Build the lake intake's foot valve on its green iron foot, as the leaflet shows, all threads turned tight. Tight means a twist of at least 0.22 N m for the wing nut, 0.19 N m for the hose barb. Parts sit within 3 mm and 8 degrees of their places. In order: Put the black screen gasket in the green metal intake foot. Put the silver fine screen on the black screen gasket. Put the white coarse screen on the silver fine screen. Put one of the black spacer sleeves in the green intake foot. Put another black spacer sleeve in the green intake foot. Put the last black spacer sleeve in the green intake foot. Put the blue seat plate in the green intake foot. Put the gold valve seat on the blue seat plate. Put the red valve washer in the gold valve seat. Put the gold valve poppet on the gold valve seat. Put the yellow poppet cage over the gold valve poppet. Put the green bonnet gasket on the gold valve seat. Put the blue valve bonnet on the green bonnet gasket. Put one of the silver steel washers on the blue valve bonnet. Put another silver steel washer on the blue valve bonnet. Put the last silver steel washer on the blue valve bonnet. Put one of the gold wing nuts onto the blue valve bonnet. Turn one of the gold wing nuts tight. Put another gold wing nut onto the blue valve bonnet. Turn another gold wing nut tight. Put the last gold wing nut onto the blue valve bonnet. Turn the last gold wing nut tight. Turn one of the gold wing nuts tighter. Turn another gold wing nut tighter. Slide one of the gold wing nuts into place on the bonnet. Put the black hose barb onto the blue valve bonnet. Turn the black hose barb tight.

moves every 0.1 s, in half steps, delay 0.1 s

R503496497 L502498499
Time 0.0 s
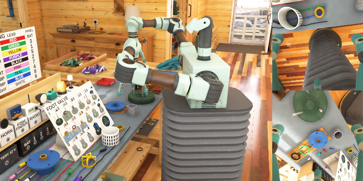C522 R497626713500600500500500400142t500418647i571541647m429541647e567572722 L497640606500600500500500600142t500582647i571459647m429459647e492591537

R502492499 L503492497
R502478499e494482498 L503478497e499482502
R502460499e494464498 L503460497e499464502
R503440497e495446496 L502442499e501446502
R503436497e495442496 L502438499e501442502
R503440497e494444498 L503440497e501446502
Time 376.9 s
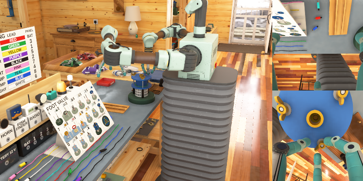C522 R524657740500600500532500595035t500475647i523511647m478513647e579592783 L464631659500600500488500599142t500588644i576456643m424456643e475587591

R496498501500644500500i501506500
R498498501500644500500i500506500
R498498501500642500500i499505500
R497498503500642500500i498504500
R497498503500642500500
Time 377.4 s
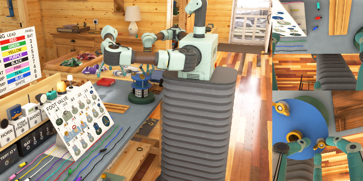C522 R522657740500600500598500520037t500475647i524515647m478513647e579597783 L464631659500600500488500599142t500588644i576456643m424456643e475587591

R499498504500642500500i497502499
R499498502500642500500
R499498502501642498500i497502499
R499498502501642498500i497502499
R501496502500642500500i497501499
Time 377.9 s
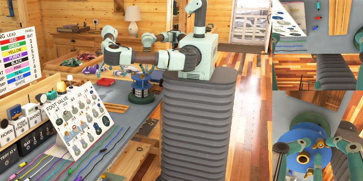C522 R522657742500600500574500432036t500475647i523514647m478513647e579602783 L464631659500600500488500599142t500588644i576456643m424456643e475587591

R501496502500642500500
R503496503502642501500i497501500
R503496503500642500500
R503496503500634500500
R502496501500596500500i496501499
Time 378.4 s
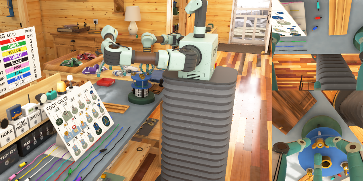C522 R522657743500600500478500402036t500475647i523514647m478513647e579608782 L464631659500600500488500599142t500588644i576456643m424456643e475587591

hold
R499498498
Ri496500499
hold
hold
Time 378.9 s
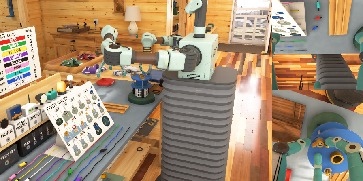C522 R522657744500600500440500420035t500475647i522513647m478513647e579611782 L464631659500600500488500599142t500588644i576456643m424456643e475587591

R501496498500496500500t500499500i497501499m499500500
R499496498500474500500t500496500i500502499m497501500
R497496495500444500500
R498498491502406501500i501502500
R503500488500378500500i502502500
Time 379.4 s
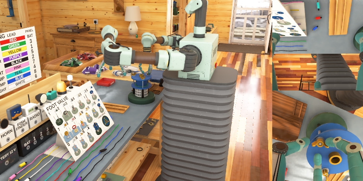C522 R522657743500600500457500410040t500471647i522515646m476514647e579609782 L464631659500600500488500599142t500588644i576456643m424456643e475587591

R508500488500360500500i502500501
R509502490500354500500i502499500
R510502495500352500500
R509502498500352500500i501499500
R506500500500352500500
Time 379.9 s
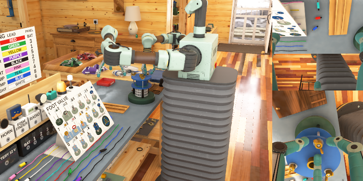C522 R523658742500600500555500416041t500471647i525514646m475514647e579603783 L464631659500600500488500599142t500588644i576456643m424456643e475587591

R504498499500352500500
R502498499500352500500
R503496497500352500500
R503496497500352500500
R501496498500352500500
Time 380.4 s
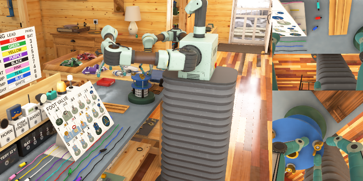C522 R523658742500600500599500510042t500471647i525514646m475514647e580597784 L464631659500600500488500599142t500588644i576456643m424456643e475587591

R501498498500352500500
R501498498500352500500
R503498497500352500500
R502496499500352500500
R502496499500352500500
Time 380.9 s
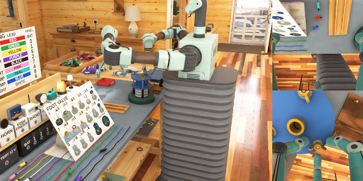C522 R523659742500600500547500588042t500471647i525514646m475514647e580593783 L464631659500600500488500599142t500588644i576456643m424456643e475587591

R501496498500360500500
R501498498500400500500
hold
R502498499500482500500
hold
